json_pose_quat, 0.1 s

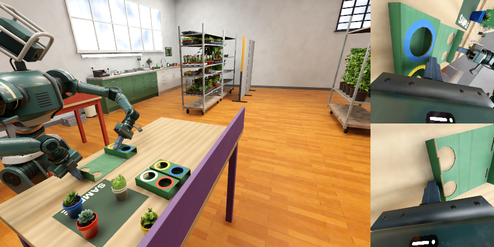R 306 -246 19, 16 29 -94, 46 82 34, 0. L 412 -51 52, -37 -67 -64, -31 -56 77, 0. Base. Camera 765 -913 501, 3 93 -36, 100 -5 -4
{"right": {"position": [0.306, -0.246, 0.019], "rotation": [0.043, 0.249, 0.953, 0.164], "gripper": 0.000}, "left": {"position": [0.412, -0.051, 0.052], "rotation": [0.412, 0.876, -0.228, -0.103], "gripper": 0.000}, "base": [0.000, 0.000, 0.000]}

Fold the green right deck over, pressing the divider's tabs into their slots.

{"right": {"position": [0.307, -0.243, 0.029], "rotation": [0.057, 0.246, 0.943, 0.217]}, "left": {"position": [0.411, -0.052, 0.045], "rotation": [0.409, 0.878, -0.228, -0.104]}}
